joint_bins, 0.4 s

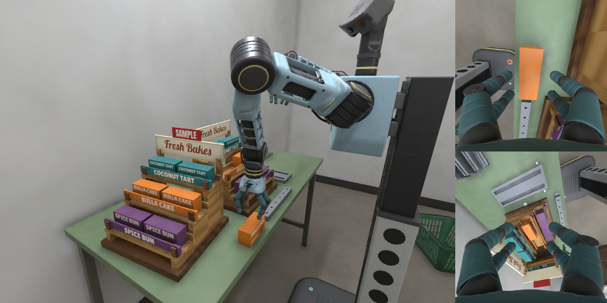R joints 106 69 -79 105 110 -100 -117, 444 -279 411, 9 23 -97, -93 37 0, 54, tips 18 -35 131, 19 35 131, -19 34 131, -19 -35 131. L joints -53 133 11 133 70 -38 -96, 315 265 88, 2 1 -100, 100 10 2, 57, tips 19 37 131, 19 -37 131, -19 -36 131, -19 37 131. Torso joints 760. Base. Camera 4 895 532, 52 -80 -31, -84 -54 0

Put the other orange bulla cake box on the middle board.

128 128 128 128 128 128 128 123 128 128 128 128 128 128 128 128 128 128 128 128 121 127 134 125 127 126 123 131 128 128 128 128 128 128 128 128 128 128 128 128 129 128 128 128
